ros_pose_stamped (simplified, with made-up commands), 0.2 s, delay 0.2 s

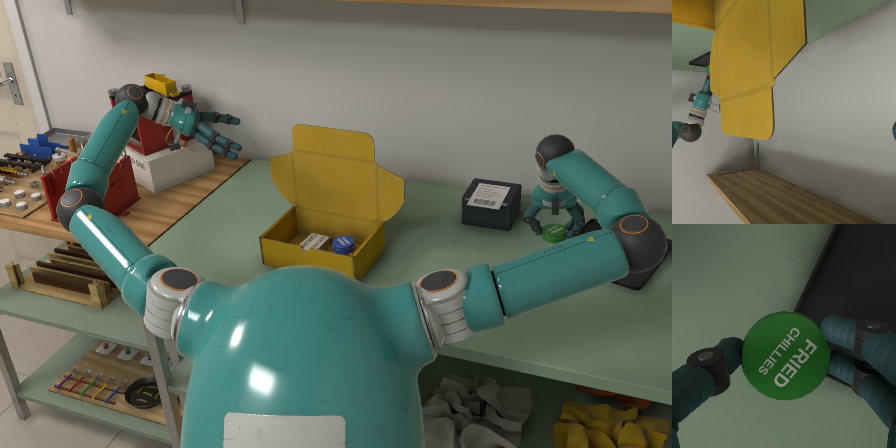R 519 -470 81, 34 -10 -93, -9 -99 8, 44, tips 0 -31 145, 12 29 146, -12 31 146. L 620 240 271, 22 -86 -46, 98 20 9, 126, tips 0 75 145, 12 -74 146, -12 -73 146. Base. Camera -953 -219 942, 86 13 -49, 11 -99 -7
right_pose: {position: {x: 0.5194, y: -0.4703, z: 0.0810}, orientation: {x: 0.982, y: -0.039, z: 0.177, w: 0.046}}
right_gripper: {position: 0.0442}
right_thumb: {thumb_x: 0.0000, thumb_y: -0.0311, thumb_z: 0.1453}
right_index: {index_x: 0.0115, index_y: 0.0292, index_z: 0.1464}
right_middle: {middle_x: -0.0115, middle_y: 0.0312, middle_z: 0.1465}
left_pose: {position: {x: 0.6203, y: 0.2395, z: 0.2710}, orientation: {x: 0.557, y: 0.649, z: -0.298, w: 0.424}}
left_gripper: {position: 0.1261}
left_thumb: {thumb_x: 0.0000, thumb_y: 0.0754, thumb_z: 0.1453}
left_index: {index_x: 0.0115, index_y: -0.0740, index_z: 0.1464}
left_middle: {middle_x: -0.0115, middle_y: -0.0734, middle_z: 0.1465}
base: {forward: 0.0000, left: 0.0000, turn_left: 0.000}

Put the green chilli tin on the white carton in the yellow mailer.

right_pose: {position: {x: 0.4908, y: -0.3798, z: 0.0963}, orientation: {x: 0.980, y: -0.078, z: 0.173, w: 0.054}}
right_gripper: {position: 0.0295}
right_thumb: {thumb_x: 0.0000, thumb_y: -0.0206, thumb_z: 0.1426}
right_index: {index_x: 0.0115, index_y: 0.0220, index_z: 0.1447}
right_middle: {middle_x: -0.0115, middle_y: 0.0225, middle_z: 0.1447}
left_pose: {position: {x: 0.6201, y: 0.2398, z: 0.2711}, orientation: {x: 0.557, y: 0.649, z: -0.298, w: 0.424}}
left_thumb: {thumb_x: 0.0000, thumb_y: 0.0753, thumb_z: 0.1453}
left_index: {index_x: 0.0115, index_y: -0.0743, index_z: 0.1461}
left_middle: {middle_x: -0.0115, middle_y: -0.0738, middle_z: 0.1463}
base: {forward: 0.0000, left: -0.0002, turn_left: 0.000}
